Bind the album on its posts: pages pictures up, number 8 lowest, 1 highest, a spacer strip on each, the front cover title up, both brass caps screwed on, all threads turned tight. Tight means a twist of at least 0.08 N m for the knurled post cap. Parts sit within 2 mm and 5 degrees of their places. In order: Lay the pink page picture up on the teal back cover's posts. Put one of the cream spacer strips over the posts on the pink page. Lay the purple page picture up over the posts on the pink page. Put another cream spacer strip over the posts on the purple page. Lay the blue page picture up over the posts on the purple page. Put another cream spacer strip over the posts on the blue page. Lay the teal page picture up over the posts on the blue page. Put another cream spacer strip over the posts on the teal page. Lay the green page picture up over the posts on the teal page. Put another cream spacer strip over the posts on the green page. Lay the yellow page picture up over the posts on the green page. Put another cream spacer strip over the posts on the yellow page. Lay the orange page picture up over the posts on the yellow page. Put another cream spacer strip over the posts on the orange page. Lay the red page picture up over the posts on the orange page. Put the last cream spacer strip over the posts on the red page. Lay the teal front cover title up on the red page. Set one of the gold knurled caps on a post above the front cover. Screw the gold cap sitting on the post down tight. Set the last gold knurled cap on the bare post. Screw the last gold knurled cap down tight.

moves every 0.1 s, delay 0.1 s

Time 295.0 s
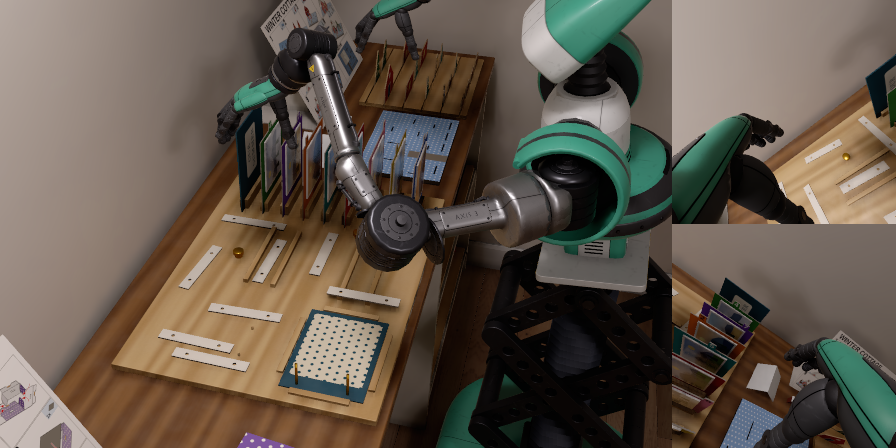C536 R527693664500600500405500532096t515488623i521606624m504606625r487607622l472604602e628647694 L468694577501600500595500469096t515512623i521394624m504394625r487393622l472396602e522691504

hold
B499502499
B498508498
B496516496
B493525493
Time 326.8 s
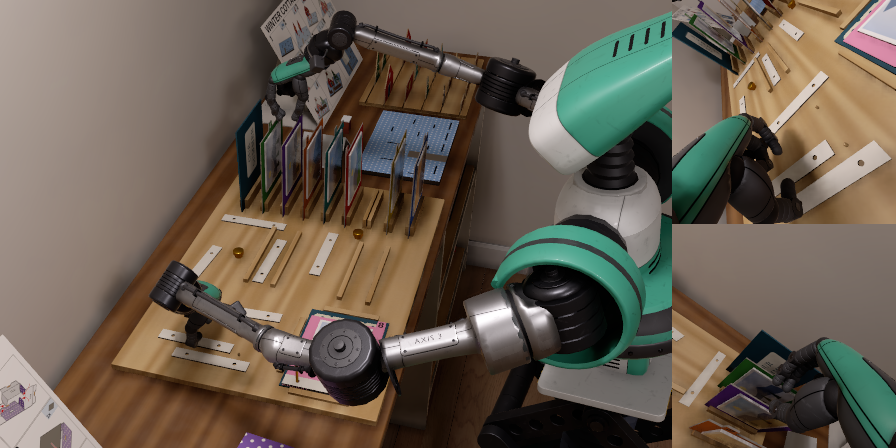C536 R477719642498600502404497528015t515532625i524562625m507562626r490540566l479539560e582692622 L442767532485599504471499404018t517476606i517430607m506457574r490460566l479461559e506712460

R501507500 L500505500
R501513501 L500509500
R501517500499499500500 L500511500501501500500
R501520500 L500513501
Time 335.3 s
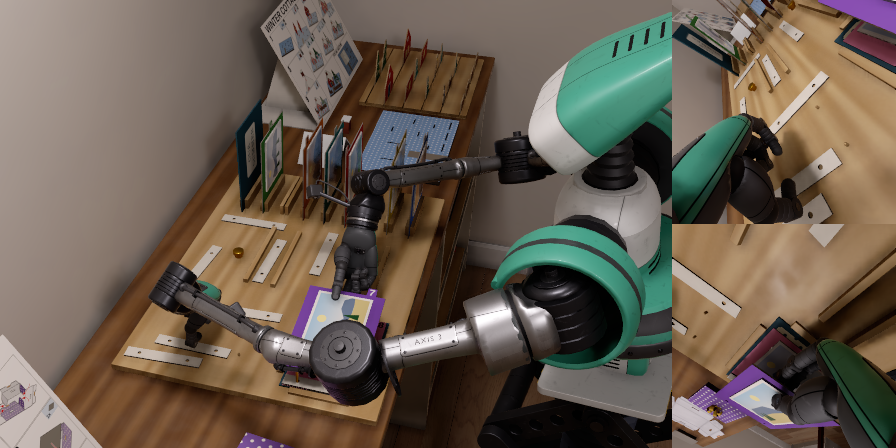C536 R501757543474515405502599515000t515539625i523555625m506554626r490543556l478542551e593729616 L442767532485599505471500404018t517476607i517430608m507457574r490460566l479461559e506713460

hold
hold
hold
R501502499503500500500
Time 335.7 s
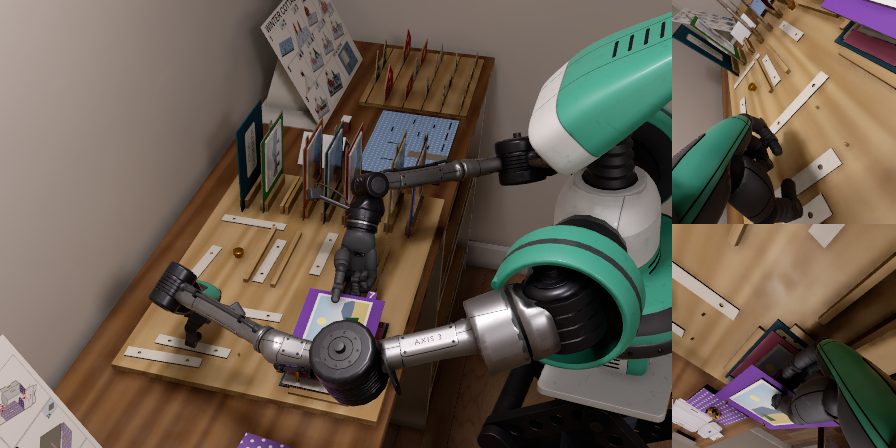C536 R501758543474515405502599515000t515539625i523555625m506554626r490543556l478542551e593730616 L442767532485599505471500404018t517476607i517430608m507457574r490460566l479461559e506713460

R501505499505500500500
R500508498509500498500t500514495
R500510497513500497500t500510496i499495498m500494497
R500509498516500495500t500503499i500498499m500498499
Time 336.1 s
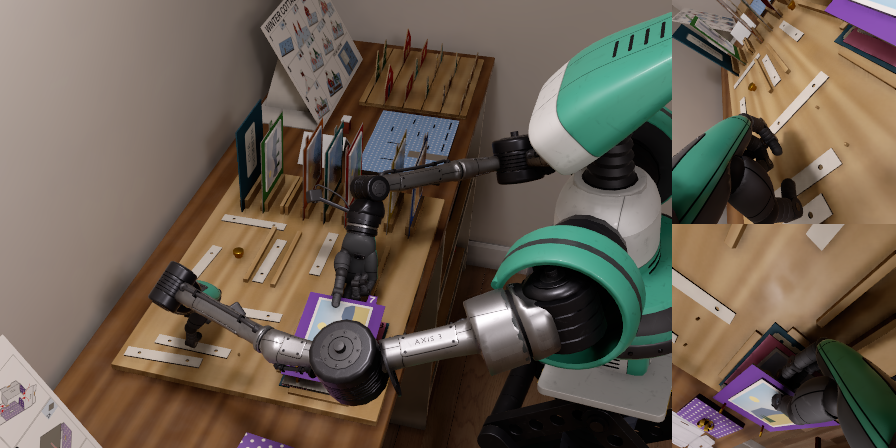C536 R501761543475525406504597524000t514539625i523555625m506554626r490543556l478542551e592729615 L442767532485599505471500404018t517476607i517430608m507457574r490460566l479461559e506713460

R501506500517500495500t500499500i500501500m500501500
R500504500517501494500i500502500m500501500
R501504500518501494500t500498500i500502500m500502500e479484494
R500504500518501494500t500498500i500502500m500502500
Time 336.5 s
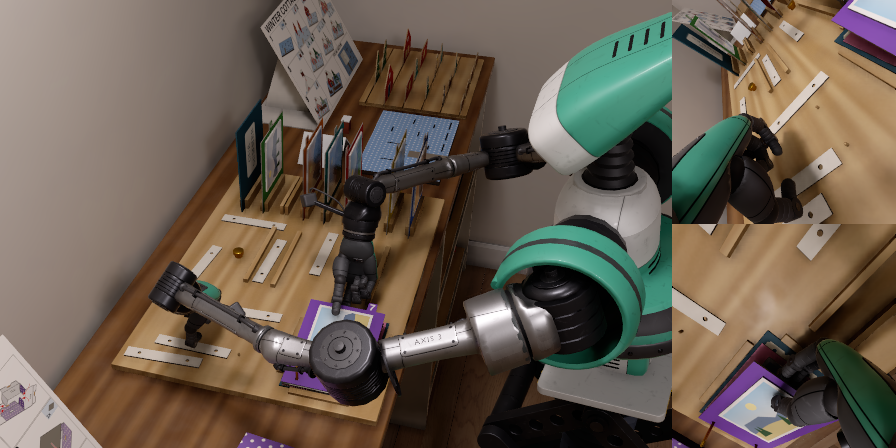C536 R502765543477548415511588546004t514538625i524557625m506556626r490543556l478542551e585725614 L442767532485599505471500404018t517476607i517430608m507457574r490460566l479461559e506713460

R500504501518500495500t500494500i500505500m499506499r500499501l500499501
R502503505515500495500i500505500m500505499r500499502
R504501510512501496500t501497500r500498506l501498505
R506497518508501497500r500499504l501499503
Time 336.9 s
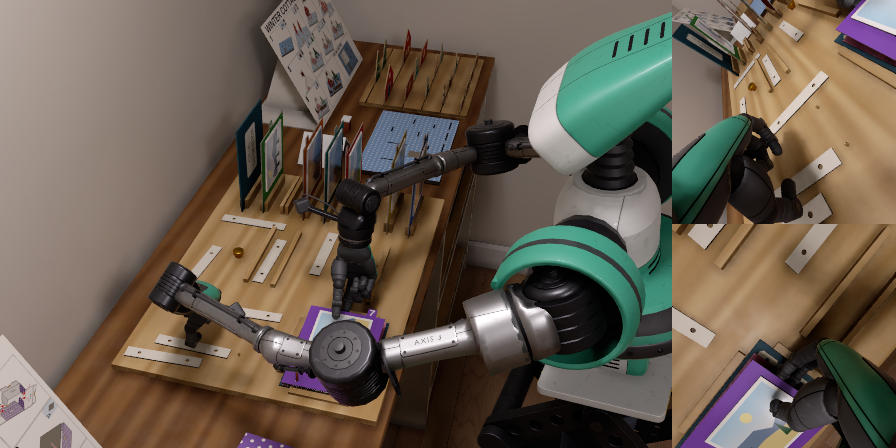C536 R502767545481568429518574565015t514532625i524562626m506562625r490542557l478541552e577719610 L442767532485599505471500404018t517476607i517430608m507457574r490460566l479461559e506713460

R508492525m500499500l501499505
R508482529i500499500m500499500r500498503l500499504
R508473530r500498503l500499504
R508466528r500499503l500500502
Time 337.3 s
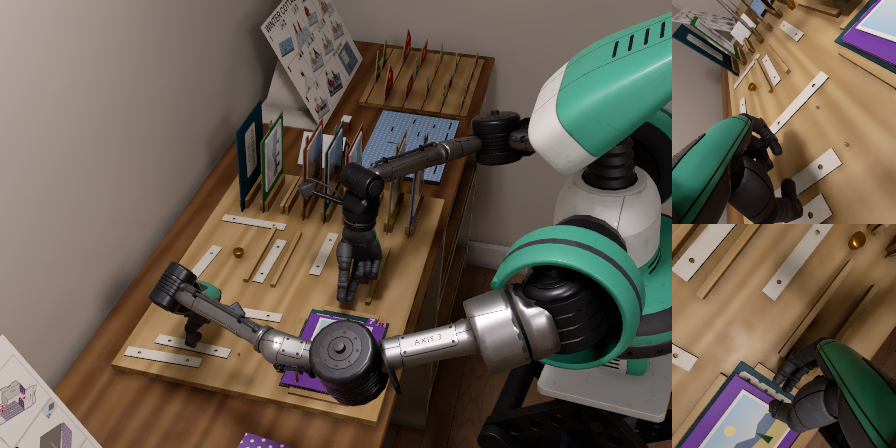C536 R505762556481572433519570569015t515532625i524562626m506562625r490540563l478539558e580716614 L442767532485599505471500404018t517476607i517430608m507457574r490460566l479461559e506713460

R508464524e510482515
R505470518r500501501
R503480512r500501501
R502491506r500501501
